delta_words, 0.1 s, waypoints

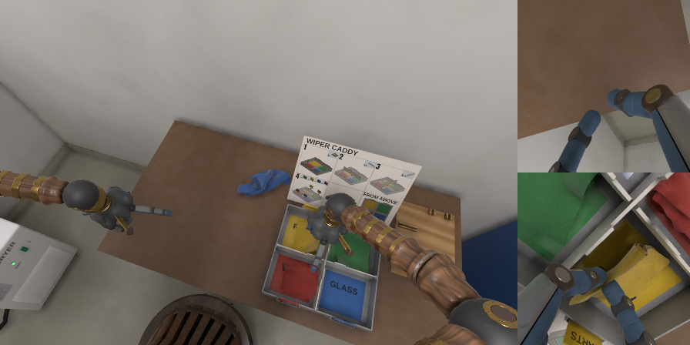R 234 1011 285, 0 100 0, -95 0 31, 0, tips 0 -10 178, 128 0 171, 0 10 178, -127 0 171. L -460 933 338, -1 98 18, 0 18 -98, 18, tips 0 19 179, 146 0 157, 0 -19 179, -146 0 157. Base. Camera 1090, 0 88 48, 100 0 0

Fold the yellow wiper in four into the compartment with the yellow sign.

R up 2 tipaway 0 open 17t500490501i516500489m500509501r482500487 L right 0 tipaway 1 open 1i500500500m500500500r501500500 B500501500
